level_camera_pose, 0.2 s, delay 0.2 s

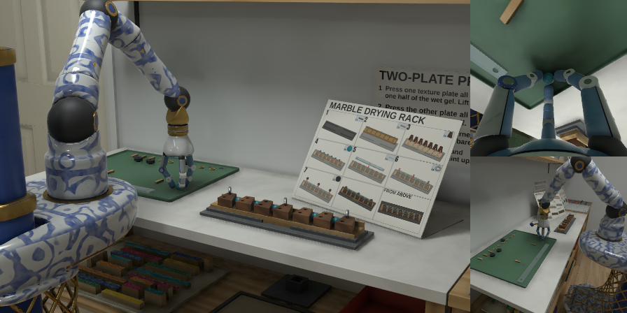R -169 573 1841, -1 100 0, 97 1 -23, 23, tips 0 -20 147, 17 10 146, -17 9 146. Base. Camera 597, 0 26 97, 100 1 0
R458643710499600500597501477023t500500500i500500500m500500500 B500500500

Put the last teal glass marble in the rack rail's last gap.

R458643710499600500597501478002t500506499i496498500m504498500
